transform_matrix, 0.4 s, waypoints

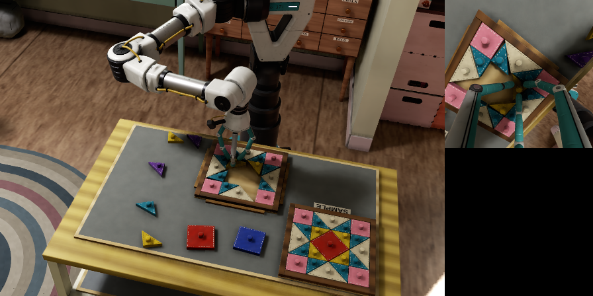R 463 -199 860, 0 1 -100, -97 23 0, 24, tips 0 -18 200, 16 9 199, -16 10 199. Base. Camera 1579 -434 1992, -71 13 -69, 13 99 5
matrix: -0.235 -0.972 0.000 0.463 -0.972 0.235 0.006 -0.199 -0.006 0.001 -1.000 0.860; gripper: 0.024; thumb: 0.000 -0.018 0.200; index: 0.016 0.009 0.199; middle: -0.016 0.010 0.199
base: 0.000 0.000 0.000

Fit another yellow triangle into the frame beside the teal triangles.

matrix: -0.256 -0.967 -0.001 0.455 -0.967 0.256 0.007 -0.210 -0.007 0.003 -1.000 0.879; gripper: 0.023; thumb: 0.000 -0.017 0.200; index: 0.015 0.009 0.200; middle: -0.015 0.009 0.199
